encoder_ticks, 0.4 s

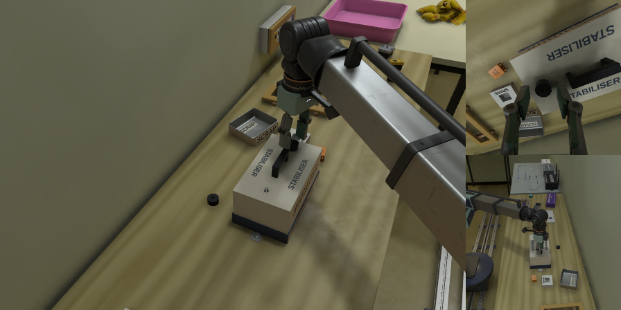R joints 39 98 175 175 0 -98 -17, 673 -503 134, 0 0 -100, 37 93 0, 42. Torso joints 552. Camera 488 101 639, 37 -65 -67, -88 -47 -3
2491,3169,175,175,2048,928,1850,42,552

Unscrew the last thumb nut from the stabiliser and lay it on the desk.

2491,3158,174,174,2048,938,1932,42,552
